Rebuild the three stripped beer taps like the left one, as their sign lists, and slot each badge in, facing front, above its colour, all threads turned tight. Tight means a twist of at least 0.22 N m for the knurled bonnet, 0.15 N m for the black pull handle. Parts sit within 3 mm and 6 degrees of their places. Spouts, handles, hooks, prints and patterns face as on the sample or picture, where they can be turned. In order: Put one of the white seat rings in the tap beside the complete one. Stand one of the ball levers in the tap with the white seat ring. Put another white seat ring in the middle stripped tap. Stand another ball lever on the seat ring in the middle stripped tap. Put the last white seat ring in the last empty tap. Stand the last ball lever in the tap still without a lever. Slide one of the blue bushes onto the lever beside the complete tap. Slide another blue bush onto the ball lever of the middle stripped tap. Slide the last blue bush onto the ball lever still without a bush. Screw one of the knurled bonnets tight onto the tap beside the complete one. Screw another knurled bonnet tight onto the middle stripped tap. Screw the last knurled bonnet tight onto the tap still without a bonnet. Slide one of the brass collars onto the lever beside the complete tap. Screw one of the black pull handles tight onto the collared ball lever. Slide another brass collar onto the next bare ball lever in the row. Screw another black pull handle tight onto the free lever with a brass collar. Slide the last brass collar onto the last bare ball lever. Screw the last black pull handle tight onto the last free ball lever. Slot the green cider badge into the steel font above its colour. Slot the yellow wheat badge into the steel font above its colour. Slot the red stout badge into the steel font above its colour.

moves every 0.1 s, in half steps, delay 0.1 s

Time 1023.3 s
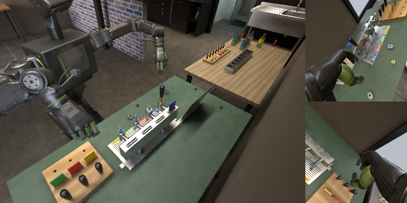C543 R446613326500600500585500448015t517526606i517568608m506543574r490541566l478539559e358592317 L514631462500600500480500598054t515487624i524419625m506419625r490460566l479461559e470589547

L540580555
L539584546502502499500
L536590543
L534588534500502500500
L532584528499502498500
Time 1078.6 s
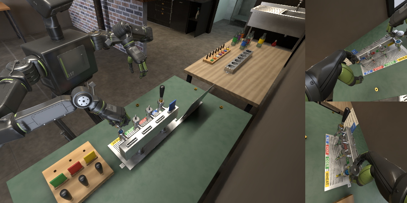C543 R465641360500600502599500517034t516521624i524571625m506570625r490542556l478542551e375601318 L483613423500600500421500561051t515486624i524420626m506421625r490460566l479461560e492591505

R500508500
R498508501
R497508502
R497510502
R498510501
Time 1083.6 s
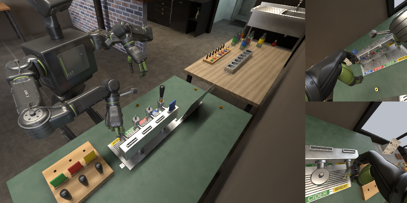C543 R465654360500600501506501400034t513521624i523570625m506569625r490543556l478542551e408603334 L483613424500600500421500561051t515486624i524420626m506421625r490460566l479461560e492590505

R500502500498614501500t501501500i500499500m500499500e552452553
R500502500500572500500t501498500i500502500m500502500e532452538
R499502498500482500500t501496500i500504500m500504500e499438508
R497500500502416499500t501494500i500508500m500507500r500499502l500499501
R494496499500392500500t501495500m501507500r500500504l500498504
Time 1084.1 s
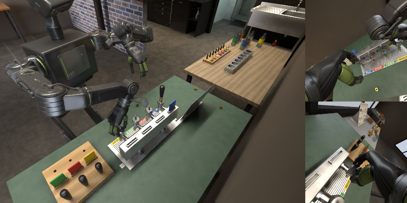C543 R466655360500600499448499415039t513519624i523572625m506573625r490543556l478542551e418587343 L484613424500600500421500561051t515486624i524420626m506421625r490460566l479461560e492591504

R494496499500390500500t501498500i500504500m501504500r500499503l501497504
R496496501500390500500t501500500r500498506l501499505e439474454
R497498500500390500500
R498498501500390500500r500499505l500500503
R498498501500390500500t501506500i500495500m500495500l500499503
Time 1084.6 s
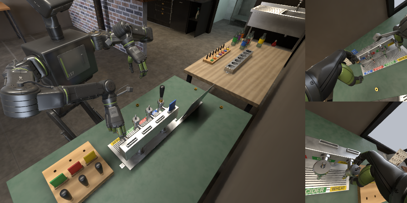C543 R466655360500600500547500412049t514515624i524579626m507579625r490540563l479540557e403579332 L483613424500600500421500561051t515486624i524420626m506421625r490460566l479461560e492591504

R497498500502390499500e410500456
R497496500502398499500i500495500m500495500
R497496500502416499500t500504500i500495500m500495500e446490484
R499498498500428500500t500504500i500499500m499500500
R500498503500446500500t500504500m500501500
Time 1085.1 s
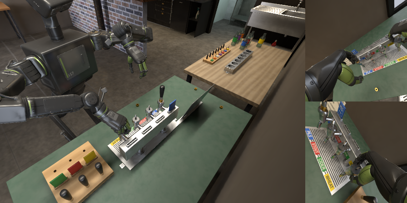C543 R465655360499600500599501488038t515521624i524574626m507574625r490540566l478539560e383578322 L483613423500600500421500561051t515486624i524420626m506421625r490460566l479461560e492591504

R500498503502498499500t500501500i500497500m500499500e495516494
R498498501502548499500t500507499i500493499m500495499r500500499l501501499e511540494
R500498500500574500500t501514497i499491498m500492498r500500497l501500497
R500498500500592500500t502517496i499490498m500490498l501500497
R500498500500606500500m500491498r500500497l501500497
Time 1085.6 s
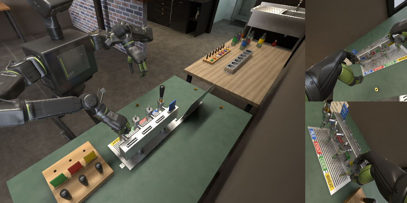C543 R465655360499600500598501478035t515523625i524572626m506573625r490540565l479539558e383582322 L483613423500600500421500561051t515486624i524420626m506421625r490460566l479461560e492591504

R499498498500612500500t502518496i498490498m499491498r500500497l501500497
R499498498498612501500r500500497
R499498498498612501500t502518495r500500497l500500498
R499500498498610501500e578504558
R496500498500612503500i499491498r500501497l500501498e569474565
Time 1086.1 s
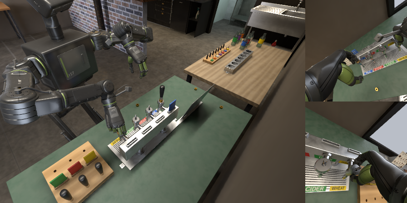C543 R466655360500600500533500406034t515522625i524571625m506571625r491540560l479539554e405584332 L483613424500600500421500561051t515486624i524420626m506421625r490460566l479461560e492591504

R496500498500612503500t501513498i500494499m500495499r500501499e560468567
R498498497500612500500t500504500i500498500m500499500r500500501l500500501e548480559
R498498497500590500500t500499500i500502500m500502500
R496500498500508500500t500497500i499504500m500504500
R496500498500428500500t501495500i499506500m500505500
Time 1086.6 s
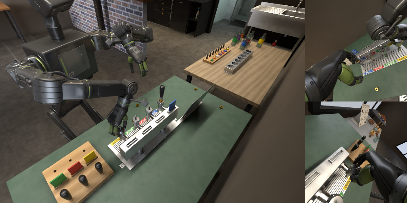C543 R466655360500600500439500421036t514520625i524572626m506572626r491540559l479539554e420580347 L483613424500600500421500561051t515486624i524420626m506421625r490460566l479461560e492591504

R496496498500394500500t501494500i500506500m500506500r500500502l500500502
R496496501502390499500i500503500
R497498502502388499500t500499500m501502500
R498498501499390498500r499500502l500500502
R497498500499392498500
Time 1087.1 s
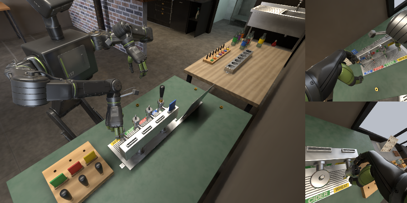C543 R465655360499600500522500402049t515514625i523578626m506579626r491540561l479539556e409574338 L483613424500600500421500561051t515486624i524420626m506421625r490460566l479461560e492591504

R497498500502390499500t500506500i500495500m500494500r500500504l500500504
R497496500502390499500e411502451
R497496500502394499500t500505500i500495500m500494500
R498496501502410499500t500505500i500494500m500494500
R498498501502428499500t500505500i500499500m500499500e471482495
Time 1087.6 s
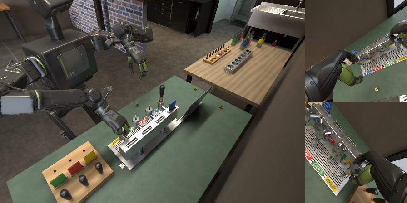C543 R465655360499600500595501469039t515520625i523574626m506574626r490540566l478539560e387573325 L483613423500600500421500561051t515486624i524420626m506421625r490460566l479461560e492591504

R498498501500436500500t499505499m500500499
R498498501500456500500t500505499i500495499m500495498l501500499
Rt500510497i499490498m500491497r500500498l501500497
R500496500502498499500t501517496i499488498m500488497r500500497
Rl500500497
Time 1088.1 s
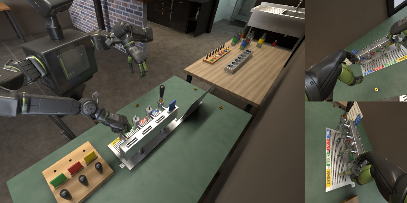C543 R465655360499600500599501516035t515523625i524573626m506572625r490540565l479539559e383569325 L483613423500600500421500561051t515486624i524420626m506421625r490460566l479461560e492591504

Ri499491498m500491497r500500497l500500497
R497498502498520501500r500500497e502514496
R497498502498548501500l501501498e503540488
R498498501500564500500r500500497l501501498e509556485
R497498500502578499500e528546496
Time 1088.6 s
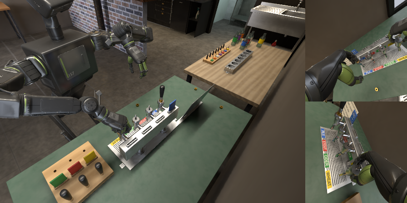C543 R465655360499600500600501500034t514523624i524571626m506571625r491540560l479540555e383573324 L483613424500600500421500561051t515486624i524420626m506421625r490460566l479461560e492591504

R497498500500596500500t503517496r499501497l500500498
R500498500498608501500
R500498500498612501500
R499498498498612501500r500501499l500501499e592504555
R499498498498612501500e585502560
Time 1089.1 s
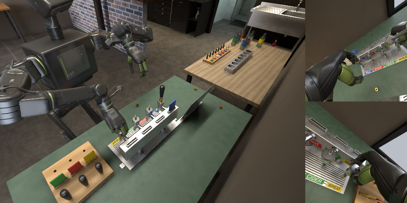C543 R465655360500600501562501422034t515522624i524571625m506571625r490540557l479540552e399580329 L483613424500600500421500561051t515486624i524420626m506421625r490460566l479461560e492591504

R499498498500612500500
R498498497500612500500r500502499e562504556
R498500497498612501500t502509498i499496499m500496499r500501500e555488561
R498498497498612501500t501500500i500501500m500500501r500499500e544492552
R499498498500562500500t500498500i500503500m500502500
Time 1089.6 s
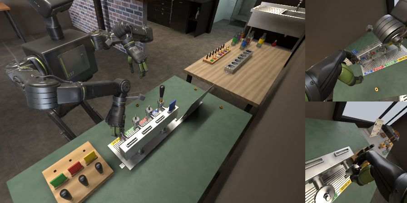C543 R466655360500600500463500407034t515522624i524571625m506571625r490542556l478541551e417580344 L483613424500600500421500561051t515486624i524420626m506421625r490460566l479461560e492591504

R498498497501472502500t501497500i500504500m500504500
R495498497502410499500t501493500i500507500m500507499r500499502l500499501
R494498499502392499500i500505500r500500504l501497503
R496498501500390500500t500497500m500503500r500499504l500498505
R498496501500390500500r500500506
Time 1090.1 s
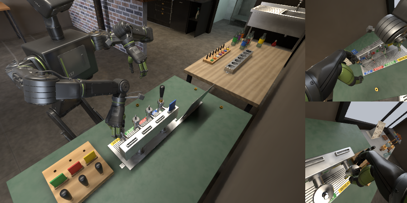C543 R465655360500600500488500401048t515515625i524578625m506578625r490540558l479540553e414576343 L483613424500600500421500561051t515486624i524420626m506421625r490460566l479461560e492591504

R500498500500392500500t500501500l500499503
R499498498502390499500l501500502
R497498500502390499500t500506500i500495500m500495500r500500503l501500503
R496496501500392497500
R497496500500400497500t500505500i500495500m500495500e430504469
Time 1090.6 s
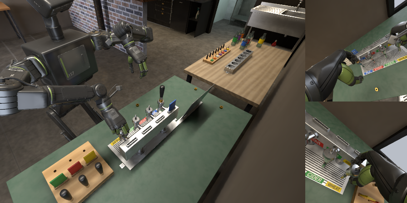C543 R466655360499600500580501440046t515516625i524578625m506577625r490540565l479539558e394573329 L483613424500600500421500561051t515486624i524420626m506421625r490460566l479461560e492591504

R499498498500418500500t500504500i500495500m500495500
R500498500500432500500t500504500i499500500m500500499e477476500
R498498501502448499500t500504500i500501500m500501500
R498498501502498499500t500503499i500497499m500497499r500500499e496510495
R498498501500546500500t500509498i500493499m500493499r500500497l500501498e503546485
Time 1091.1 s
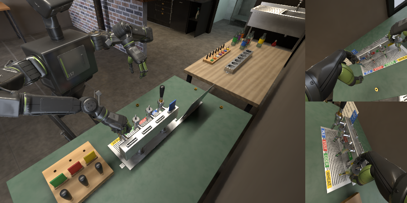C543 R465655360499600500600501510038t516522625i523574626m506574625r490540566l479539559e383570325 L483613423500600500421500561051t515486624i524420626m506421625r490460566l479461560e492591504

R500498500500568500500t500511497i499492499m500491498l501500497e515562486
R499498498500584500500t501512497r500500497l501500497e540550502
R499498498500602500500r500500497l501500497
R499498498497610500500t501513497
R499498498498612501500t501515497i499493499m499492498r499500497l500500498
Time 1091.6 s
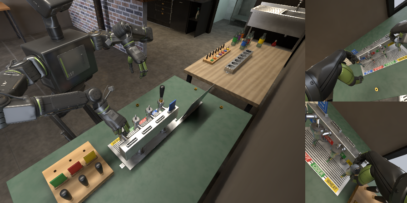C543 R465655360500600501584501446034t515523624i524572625m507572625r491540562l480539556e391581324 L483613423500600500421500561051t515486624i524420626m506421625r490460566l479461560e492591504

R499498498498612501500t501517496r499500497l500500498e588496558
R498498497498612501500l500500498
R498498497498610501500t502517496r500501497l500501498e566502555
R496500498500610500500t502514497i499495499m500494498r500501499e557482560
R496500498500610500500t501505499i500498499m500498499l500500501e548488554
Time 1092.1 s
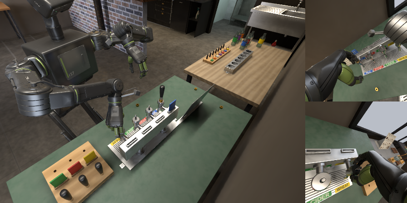C543 R466655360500600500495500400034t515522624i524571625m506571625r490540558l479540553e413582339 L483613424500600500421500561051t515486624i524420626m506421625r490460566l479461560e492591504

R496498498500600500500t500499500i500501500m500501500r500499501
R496498498500526500500t500497500i500503500m500503500r500499501
R496498498500440500500t500495500i500505500m500505500
R496498498500398500500t500494500i500506500m500506500r500500503l500500502
R494498499500390500500m500504500r500500503l501499504
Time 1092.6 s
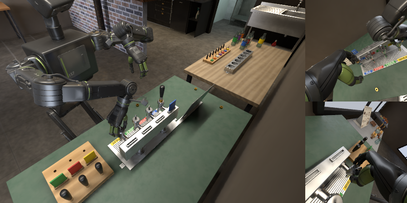C543 R466655360500600500456500410041t515519624i524574625m506575625r490539559l478540553e418580345 L484613424500600500421500561051t515486624i524420626m506421625r490460566l479461560e492591504

R497498500500390500500t500498500
R498498501500390500500r500500502l500500504e435474452
R498496501502390499500t500501500m501500500r500500502l500500502
R497496500502390499500t500505500i500495500m501495500r500501504l500500502
R497498500502390499500t500505500
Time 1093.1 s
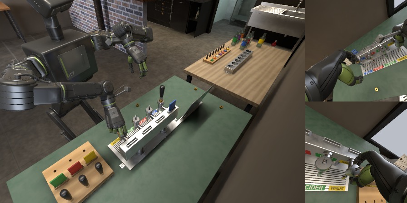C543 R466655360499600500556500417049t515515624i524578625m506579625r490539563l478539559e402573333 L483613424500600500421500561051t515486624i524420626m506421625r490460566l479461560e492591504

R496498501502392499500t500505500i500495500m500495500e419502462
R497496500500406497500t500504500i500495500m500495500
R500496500500426497500t500504500i499500500m499500500e465486492
R500498503500434500500t500504500m500501500
R500498503500466500500t501500500i500498500m500499500
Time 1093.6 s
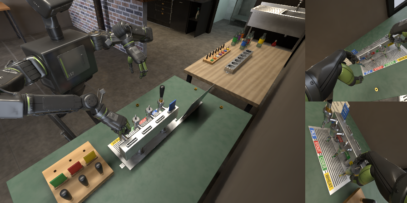C543 R465655360500600500600500494037t515521624i524574626m506573626r490540566l479539560e384572324 L483613423500600500421500561051t515486624i524420626m506421625r490460566l479461560e492591504

R498498501500520500500t500505499i500493499m500494499r500500499l500501499e498526491
R498498501500558500500t501513497i500491498m500492498r500500497l501500497e506556485
R499498498502576499500i499493499l501501497e520562490
R499498498500592500500t502514497i499493499m500492498r500500497
R499498498500606500500t501510498i499494499m500494498r500500497l501500497
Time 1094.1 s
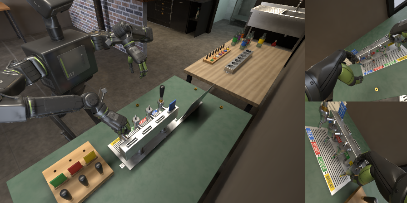C543 R465655360500600500597501474035t515522624i524572625m506572625r490540564l479539557e384580322 L483613423500600500421500561051t515486624i524420626m506421625r490460566l479461560e492591504

R500498500500612500500t500511498r500500497l500500498
R499498498498612501500t500513497i499493498m500493498r500500497l500500498
R499498498498610501500t501516497r500500497l500500498e587500559
R498498497498612501500t502517496i499493499m499493498l500501498
R496500498498612501500r500501498l500501498e564494559
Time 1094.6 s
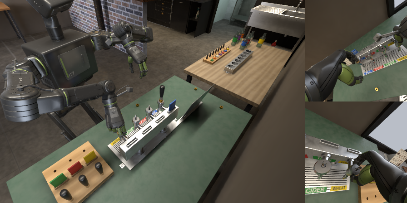C543 R466655360500600501528500404034t515522624i524571625m507572625r491540559l479540554e407582334 L483613424500600500421500561051t515486624i524420626m506421625r490460566l479461560e492591504

R496500498500612503500t501510498i499496499m500496499l500500499e557482562
R498498497500610500500t500502500i500499500m501499500r500500501l500499501
R498498497500592500500t499498500i500502500m501502500
R496498498500550500500t500496500i500504500m500504500
Rt501495500i500506500m500506500r500500501l500500501
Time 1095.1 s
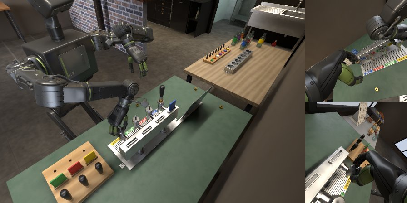C543 R466655360500600500435500424037t514520624i524572625m507573625r491540559l478539553e420583346 L483613424500600500421500561051t515486624i524420626m506421625r490460566l479461560e492591504

Rt501495500r500500503l501499502
Rt500497500r499500504l501499503
Rt500499500r499500504
Ri499501500r500501503l500500502
R498500497r500500502l500500502
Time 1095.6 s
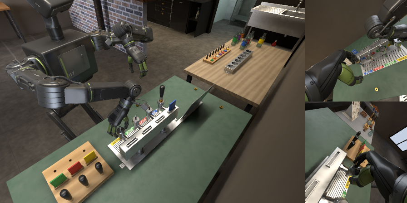C543 R465655360500600500430500428048t515515624i524578625m507578625r490540563l479538556e420583347 L483613424500600500421500561051t515486624i524420626m506421625r490460566l479461560e492591504

Rr500500502
Rl500500502
R497498500r500500501
Rl500501501
R497498500500498500500
R497498500500464500500
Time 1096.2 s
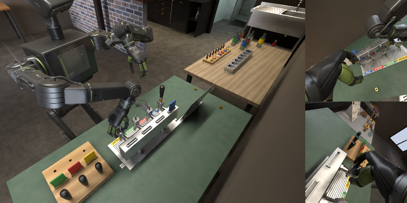C543 R465655360500600500430500428049t515515624i523578625m507578625r490540566l478539559e420583347 L483613424500600500421500561051t515486624i524420626m506421625r490460566l479461560e492591504

R497498500500418500500
R497496500500394500500e466464473
R497496500500390500500
R497498500502390499500
R496500501502392499500
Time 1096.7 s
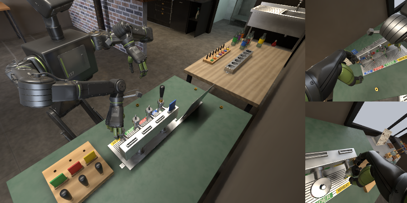C543 R466655360500600500505500400049t515515624i523578625m507579625r490540566l478539559e413577341 L483613424500600500421500561051t515486624i524420626m506421625r490460566l479461560e492591504

R497498500499392498500e426484448
R497496500499390498500t500504500i500497500m499496500
R497496500500390500500t500505500i500495500m499495500
R497498500500390500500t500505500m500495500e413500457
R497498500502406499500t500504500i500495500m500495500
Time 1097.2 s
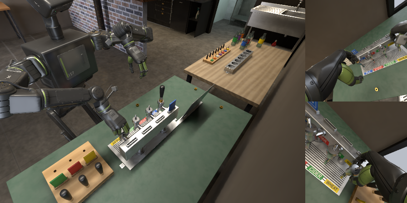C543 R465656360499600500589501454041t515518624i523575625m506574625r490540566l478539559e393574327 L483613423500600500421500561051t515486624i524420626m506421625r490460566l479461560e492591504

R499496498502424499500t500504500i500498500m500495500e461490490
R498498501502432499500t500504500i501500500m500500499e482472504
R500498503502462499500t500504500m500501500e491484502
R500498503500516500500t500504499i500496499m500496499e497526490
R498498501500554500500t501510498i499493499m500491498r500500497l501500498e507548487
